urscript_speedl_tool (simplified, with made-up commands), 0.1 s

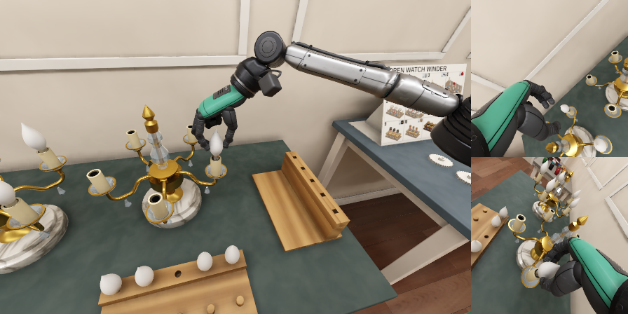R -36 266 362, -1 100 0, -100 -1 -6, 27, tips 15 25 124, 24 67 125, 7 68 125, -10 42 56, -22 42 51. L -434 58 285, 1 100 0, 5 -1 -100, 35, tips 15 -22 125, 23 -72 126, 7 -72 125, -10 -40 66, -22 -39 59. Base. Head -14 32. Camera 521, 2 65 76, 100 -4 0

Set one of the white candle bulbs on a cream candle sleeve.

right: speedl(in_tool([0.003, 0.001, 0.007, -0.02, 0.00, 1.78]), a=5)
right: rq_move(221)
right: set_thumb([0.000, 0.000, 0.000])
right: set_index([0.000, 0.000, 0.000])
right: set_middle([0.000, 0.000, 0.000])
right: set_ring([0.000, 0.000, 0.000])
right: set_little([0.000, 0.000, 0.000])
left: speedl(in_tool([0.000, 0.000, 0.000, 0.00, 0.00, 0.00]), a=5)
left: rq_move(164)
left: set_thumb([0.000, 0.000, 0.000])
left: set_index([0.000, 0.000, 0.000])
left: set_middle([0.000, 0.000, 0.000])
left: set_ring([0.000, 0.000, 0.000])
left: set_little([0.000, 0.000, 0.000])
set_base([0.000, 0.000, 0.00])
set_head([0.00, 0.00])
